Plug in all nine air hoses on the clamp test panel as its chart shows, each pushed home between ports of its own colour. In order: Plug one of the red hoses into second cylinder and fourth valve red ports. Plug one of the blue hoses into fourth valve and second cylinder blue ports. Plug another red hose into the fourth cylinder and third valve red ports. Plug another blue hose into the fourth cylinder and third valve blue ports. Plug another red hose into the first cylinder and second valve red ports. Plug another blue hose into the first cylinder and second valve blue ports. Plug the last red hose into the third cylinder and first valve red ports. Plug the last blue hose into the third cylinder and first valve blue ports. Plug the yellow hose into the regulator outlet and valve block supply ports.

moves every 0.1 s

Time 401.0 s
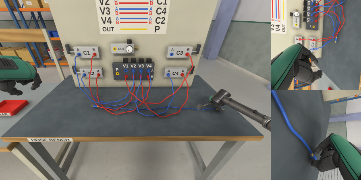C533 R628622383561579498507497600003t514534624i515559627m507544574r490541566l478539559e601563278 L415550324451579537440500420010t515471624i515435625m506456574r490460566l479461560e371537227 E500528

Rt504527488i506471485
Ri505472486m500500497l501501497
Ri505471486m500500497r500500497
Rt504529487i507468484m500500497l500500498
R500503499t505533484i507463480m500500497r500500497l500500498
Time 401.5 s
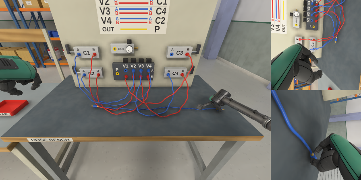C533 R628622383561579498507497600001t515536624i516559626m507544569r490541561l479540556e601563278 L415550324451579537440500420010t515471624i515435625m506456574r490460566l479461560e371537227 E500528

R500501499t505534483i508462479m500500497r500500497l500500498
R501499499m500500497l500501498
R501498499t505535482m500500497r500501497l500501498
R500495497t505532484i507466481m500500497l500501498
R499491494t503525490i505472487m500500497r499501498l500501498
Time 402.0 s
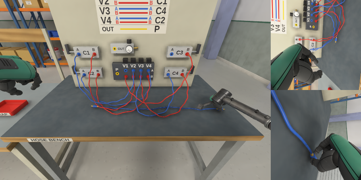C533 R628621381561579497507498600001t515536624i516558626m507544564r490541557l479541552e602562277 L415550324451579536440500420010t515471624i515435625m506456574r490460566l479461560e371537227 E500528

R499484486t503516494i504480492r499501498l500501498
R498479477i503481492m500501498
R498478468t503518493i502479491m500501499r500502499e529486471
R497480462499501499500t504522492i502475489e527486470
R497483459499502498500t504526489i504472487m500500501r500501500e524486469
